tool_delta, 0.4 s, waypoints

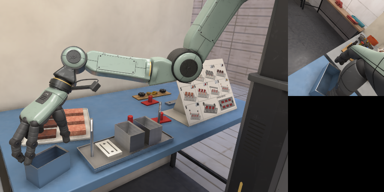R -252 355 524, -1 100 -1, -55 -2 -84, 110, tips 19 -9 148, 31 118 151, 8 122 150, -13 48 79. Base. Camera 448, 2 33 94, 100 -6 0

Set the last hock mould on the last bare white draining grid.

R500501533500500498503t500498499i500505499m500502499r500500500 B500500500
